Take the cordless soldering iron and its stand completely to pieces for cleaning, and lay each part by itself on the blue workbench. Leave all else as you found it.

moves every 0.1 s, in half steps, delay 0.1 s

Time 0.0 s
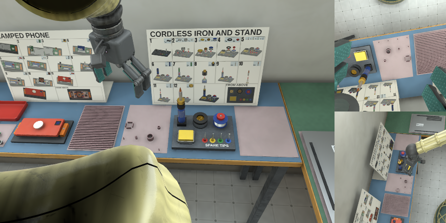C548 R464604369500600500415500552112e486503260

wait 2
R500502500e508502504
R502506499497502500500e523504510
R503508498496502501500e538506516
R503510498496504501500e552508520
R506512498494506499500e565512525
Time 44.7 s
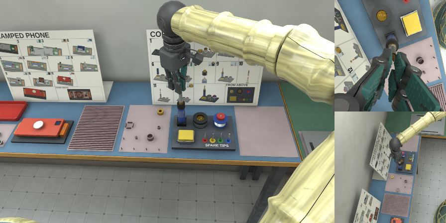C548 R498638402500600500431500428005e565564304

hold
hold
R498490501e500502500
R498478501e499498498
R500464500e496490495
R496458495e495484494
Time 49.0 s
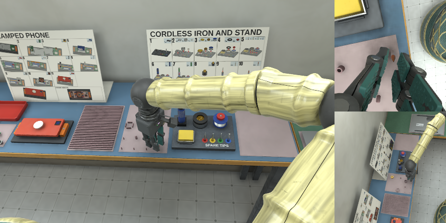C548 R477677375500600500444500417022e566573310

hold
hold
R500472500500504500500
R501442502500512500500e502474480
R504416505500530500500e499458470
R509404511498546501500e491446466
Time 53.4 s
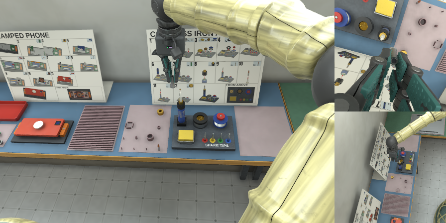C548 R492631409500600499400500502010e550555310

R421552539501454502500e461542564
R426558538503454500500e460546562
R427564537503456500500e460550559
R435572533503468500500e462550555
R444580529501480502500e464548548
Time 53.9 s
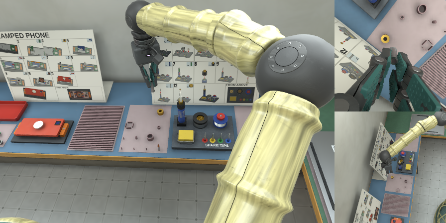C548 R472647420500600500408500462010e539568326

R457588523501490502500e469548542
R470590516e477546536
R482580509e487538526
R491564505502500499500e495530517
R497536500
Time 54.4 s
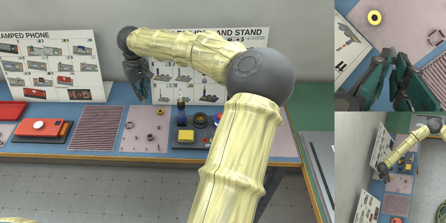C548 R463669425500600500410500456010e534579335

R500512500
hold
hold
R500510500
R500520500
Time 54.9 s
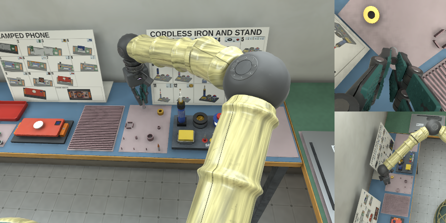C548 R463672425500600500410500456010e534580336

R500522500
R500516500
R499508498
hold
hold
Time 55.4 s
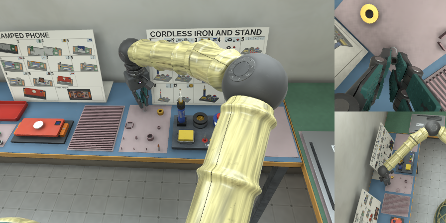C548 R463676425500600500410500456010e533581336

hold
R500502500500500500514
R500502500500500500512
hold
hold
hold
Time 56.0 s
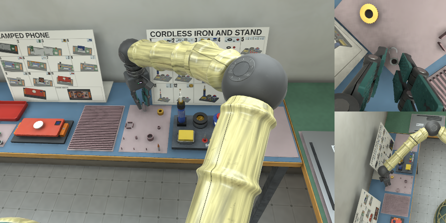C548 R463676425500600500410500456022e533581336

hold
R502470499
R503438498e508474484
R512410493e516464475
R524402489e522456467
R541406481498504501500e531450458
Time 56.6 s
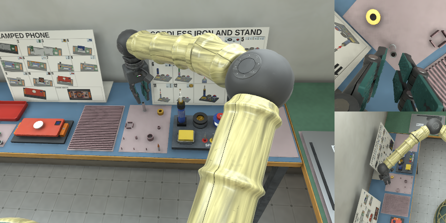C548 R465662424500600500410501456022e536574331

R556412471498514501500e540450451
R568424464500538500500e544446443
R577434462500562500500e542442437
R582442459497572500500e538442432
R586446458497576500500e537446430
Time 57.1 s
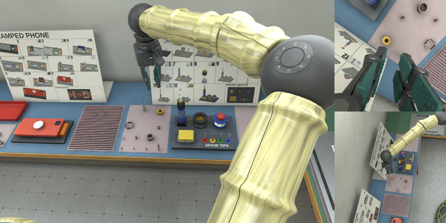C548 R481641415500600501401500487022e547559315

R589456455497576500500e537448428
R588468456497574500500e534454430
R570496466499562498500e523470449
R545522477499548498500e513486472
R523524490499528498500
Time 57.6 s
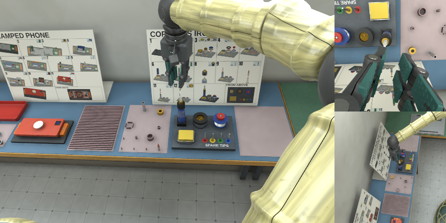C548 R502634404500600501413500549022e555549300

hold
hold
hold
R497516500
R499530498
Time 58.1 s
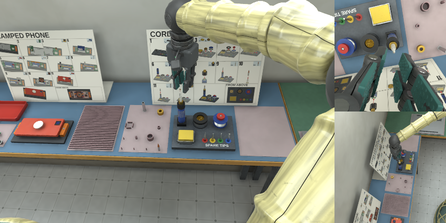C548 R504637403500600500417500556022e555549300

R498540497498500501500
R499540496
R498536497e508514507
R498526497e508512507
R499514498
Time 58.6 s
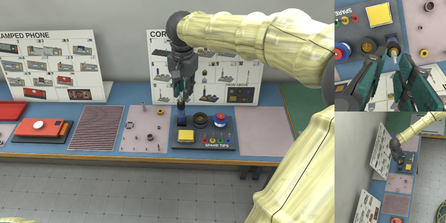C548 R503647403500600500417500556022e556552302

hold
hold
hold
hold
R500500500500500500478
hold
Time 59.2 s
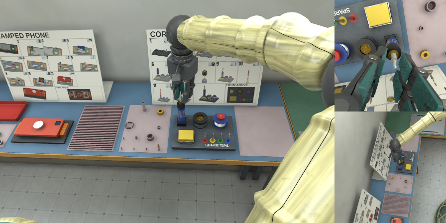C548 R503648402500600500417500556022e556552302

hold
hold
hold
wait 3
R500482500
R496468501
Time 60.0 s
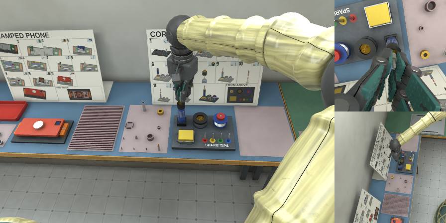C548 R503648403500600500417500556007e556552302

R476468499
R455488497e477492510
R438522498e471502525
R430552499e467510536
R438572498e471516541
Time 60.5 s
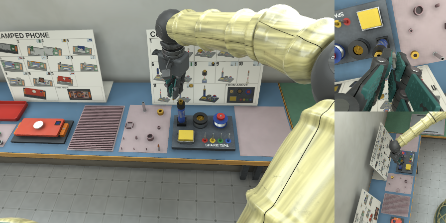C548 R493646402500600500417500556007e549550306

R452582497e478524540
R468588498e484530538
R479590499e489534534
R487578500e494530528
R494560499e496524521
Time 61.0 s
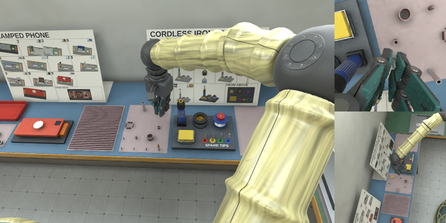C548 R483669402500600499417500556007e545558316

R499532498
R499510498
hold
hold
R496504495
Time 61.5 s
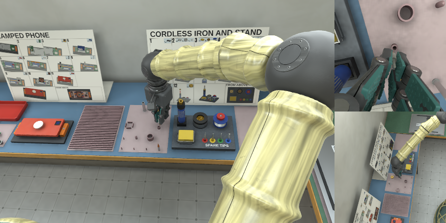C548 R483675402500600500417500556007e544560318

R491508489
R493512491
R498514497
R500516500
R500512500
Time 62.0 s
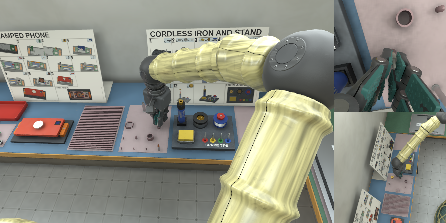C548 R481678401500600500417500556007e544560319

R500506500
hold
hold
R500500500500500500529
hold
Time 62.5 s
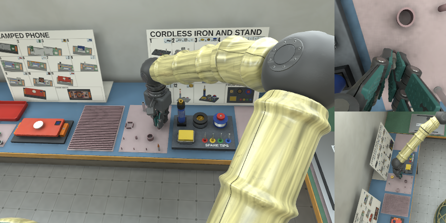C548 R481679401500600500417500556010e544561319

hold
hold
hold
hold
R500476500e505492491
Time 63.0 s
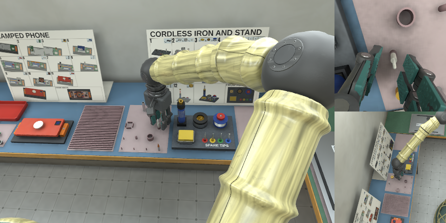C548 R481679401500600500417500556036e544561319

R500448500502502499500e505478481
R500426500502520499500e496460472
R500418500500542500500e484448470
R504418502498562501500e474440464
R510420500498574501500e468438462
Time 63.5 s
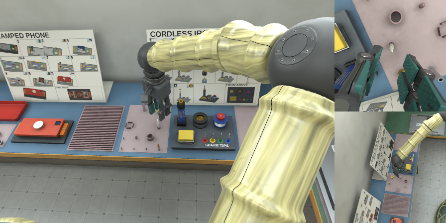C548 R482661401500600500436500577036e541549311

R519424498499578498500e469440458
R534430498499576498500e477446457
R557450498500556500500e501464459
R576474496500534500500e526484465
R572502494
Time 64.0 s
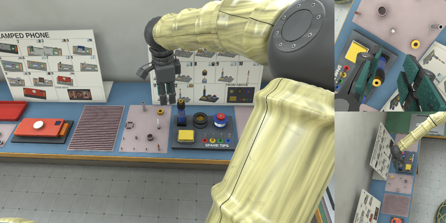C548 R494645400500600501488499599036e539538301

R550516496500504500500
R524514499
hold
hold
hold
R500516500
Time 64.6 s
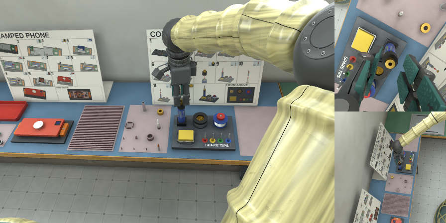C548 R501648399500600501489499599036e542539299

R502532499
R501536502
R501528502e504514512
R500514500
hold
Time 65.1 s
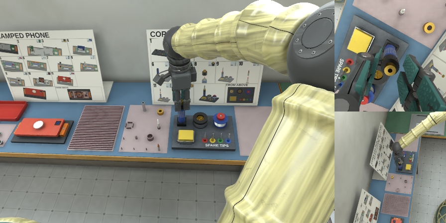C548 R501655399500600500489500599036e543542302

R500500500
hold
R500500500500500500464
hold
hold
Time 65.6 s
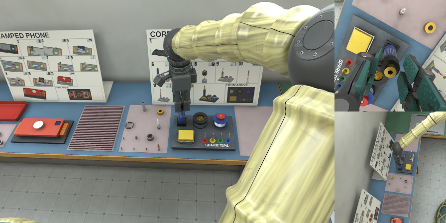C548 R501655399500600501489499599026e543542302

hold
hold
hold
R499500498500488500500
R499500498500474500500
R500500500500460500500
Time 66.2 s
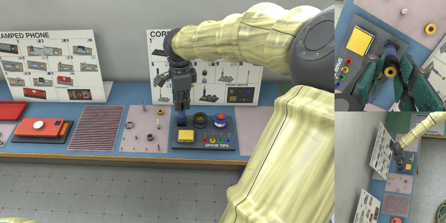C548 R501655399500600501481499598024e544542302

R499500498500446500500e534528504
R499500498500424500500
R499500498500404500500e551546506
R499500498500396500500
R499500498500394500500e549552507
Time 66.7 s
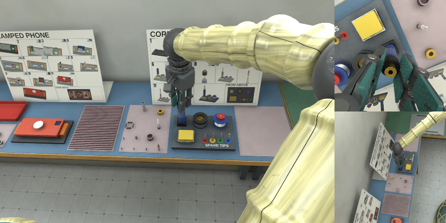C548 R501655400500600501420500560024e555552302

R499500498500394500500
R499500498500394500500e542550505
R500498497500394500500
R500498497500394500500e535548506
R500498497500394500500
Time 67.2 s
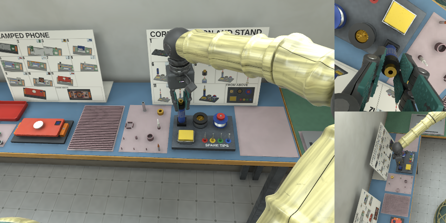C548 R501655400500600500406500467024e565564304

R500498497500396500500e528544506
R500498497500396500500
R502498499500394500500e524542504
R502498499500394500500
R502498499500394500500e521540504
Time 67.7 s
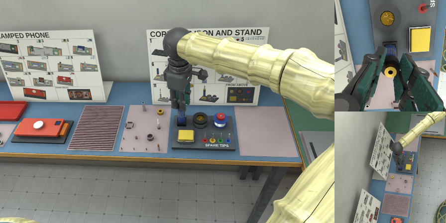C548 R501655399500600500475500403024e571575305

R502498499503396500500
R502498499501396502500e518536504
R502498499500394500500e517538505
R502498499503394500500
R503498500503396500500e512532503
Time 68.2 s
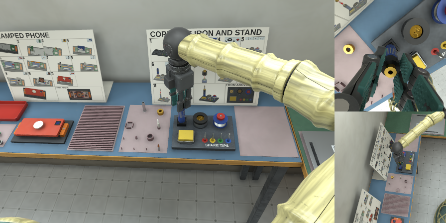C548 R501655399500600500567500425024e575585307

R503498500501396502500
R501498502501394502500e511530501
R500498500503402500500
R500498500501438502500e508520501
hold
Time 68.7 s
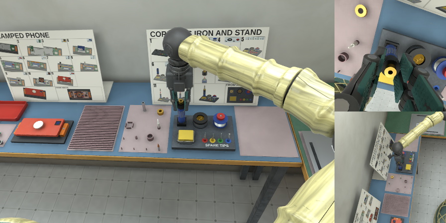C548 R501655399501600499600499500024e577591308

R500498500501496502500
hold
hold
R500498500501502502514
R500498500501502502512
hold
